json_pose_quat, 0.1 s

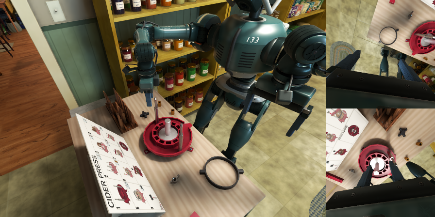R 500 -140 994, -1 0 -100, -70 -71 0, 47. L 400 269 1096, 0 0 -100, 0 -100 0, 110. Base. Camera 828 327 1438, -49 -57 -66, -74 67 -4
{"right": {"position": [0.500, -0.140, 0.994], "rotation": [0.001, 0.925, -0.380, -0.003], "gripper": 0.047}, "left": {"position": [0.400, 0.269, 1.096], "rotation": [0.000, 1.000, 0.001, 0.000], "gripper": 0.110}, "base": [0.000, 0.000, 0.000]}

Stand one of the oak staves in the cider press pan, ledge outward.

{"right": {"position": [0.517, -0.192, 0.996], "rotation": [0.001, 0.831, -0.556, -0.003]}}
